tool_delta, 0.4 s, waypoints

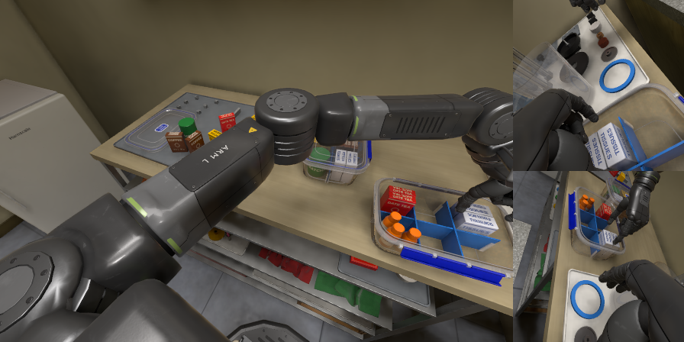R 633 316 11, -1 100 0, -66 -1 75, 96, tips 15 -12 123, 21 106 124, 4 106 125, -13 107 122, -28 104 102. L 439 383 228, 2 100 -1, -95 3 32, 43, tips 15 -9 125, 15 -90 125, 6 -43 74, -10 -40 66, -21 -39 60. Base. Head 34 43. Camera 1337, -3 73 68, 100 5 0

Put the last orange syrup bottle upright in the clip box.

R500500500t500500500i500500500 L488569449499500490499t500501499i500503500m500500500r500500500l500500500 B500500500
